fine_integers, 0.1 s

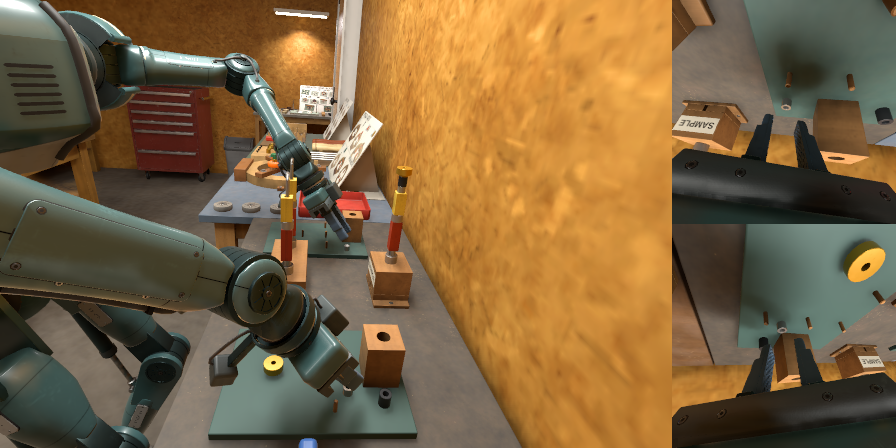R 560 -268 862, 52 30 -80, -50 87 0, 28. L 592 148 860, 58 -16 -80, 27 96 0, 29. Base. Camera 507 -587 1203, 8 91 -40, 100 -6 7
55978,-26803,86170,-6468,24260,2167,2753,59228,14785,86021,3403,24735,-1153,2850,0,0,0

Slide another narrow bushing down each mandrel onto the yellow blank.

56421,-26453,84422,-6463,24262,2166,2753,59811,14614,84421,3397,24734,-1151,2850,3,0,1
